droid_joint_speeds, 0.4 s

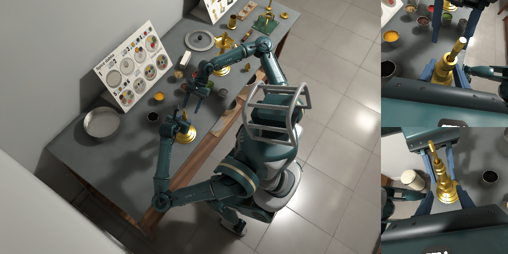R joints 111 36 -102 102 -41 50 -47, 422 18 964, -11 73 -68, 99 15 0, 56. L joints 59 46 -40 119 -83 77 -17, 413 75 942, 11 -73 -67, -99 -14 0, 43. Torso joints 250. Base. Camera -21 667 2201, 27 -40 -88, -81 -59 2

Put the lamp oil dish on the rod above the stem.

[0.00, 0.00, 0.00, 0.00, 0.00, 0.00, 0.00, 0.49, 0.01, 0.02, 0.02, 0.00, 0.04, 0.02, -0.01, 0.53, 0.000, 0.000, 0.000, 0.000]
